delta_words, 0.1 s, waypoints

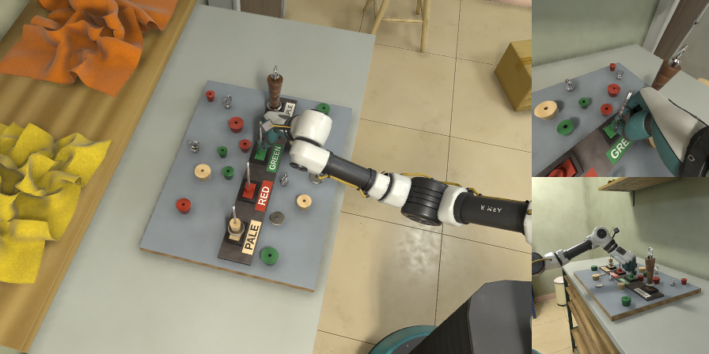R -9 1077 751, -39 91 -10, -25 0 97, 0, tips 15 37 125, 17 54 126, 6 45 65, -9 41 58, -21 41 53. Base. Camera 1162, 0 86 52, 100 0 0

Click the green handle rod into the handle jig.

R right 4 up 2 away 1t499498500i499502500m500499501r500500500l500500500 B500500500
